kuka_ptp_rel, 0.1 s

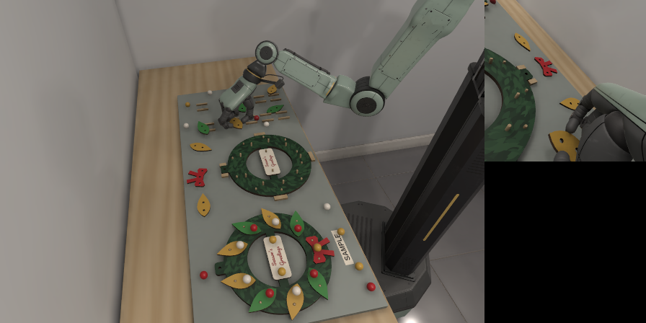R joints 2 12 101 27 -86 -44, 607 91 922, 2 1 -100, 69 73 2, 18, tips 23 31 129, 23 81 131, 8 53 78, -14 50 69. Torso joints 722. Base. Camera 310 901 1636, 23 -65 -72, -95 -30 -3

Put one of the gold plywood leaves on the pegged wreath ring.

PTP_REL {A1 0.02, A2 -2.69, A3 3.46, A4 0.38, A5 -1.08, A6 -0.14}
GRIP(2.2)
